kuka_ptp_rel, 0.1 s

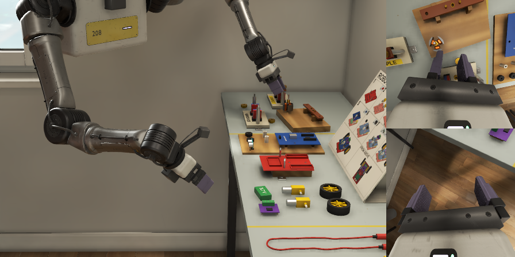R joints 33 13 -15 71 59 -88 112, 596 -152 906, 6 66 -74, 99 -15 -5, 94. L joints 44 98 -89 116 29 -36 -95, 335 577 941, 47 23 -85, 44 -90 0, 32. Torso joints 440. Base. Camera 1554 -1152 1557, -65 68 -35, 72 69 0

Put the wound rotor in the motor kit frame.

L: PTP_REL {A1 0.26, A2 -0.43, A3 0.62, A4 -0.52, A5 1.78, A6 -2.34, A7 1.64}
